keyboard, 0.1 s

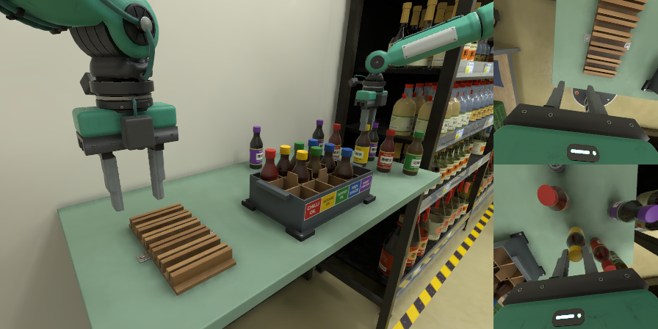R 417 194 921, -1 100 0, 82 1 57, 26. L -147 171 336, 0 100 0, 78 0 62, 44. Base. Camera 353, 1 35 94, 100 -2 0

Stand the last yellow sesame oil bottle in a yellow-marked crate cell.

R> a11 r13 s16 x9
